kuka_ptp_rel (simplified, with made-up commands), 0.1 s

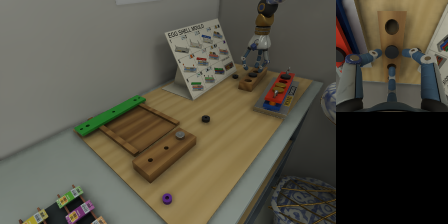R joints -13 34 -21 105 17 44 7, 516 -28 91, 0 0 -100, 92 -40 0, 52, tips 0 -34 147, 29 17 147, -29 17 147. Torso joints 550. Base. Camera 204 861 425, 60 -58 -55, -72 -69 -5

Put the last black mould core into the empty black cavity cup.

PTP_REL {A1 0.37, A2 0.74, A3 0.34, A4 0.06, A5 0.32, A6 -0.80, A7 -0.35}
GRIP(52.8)
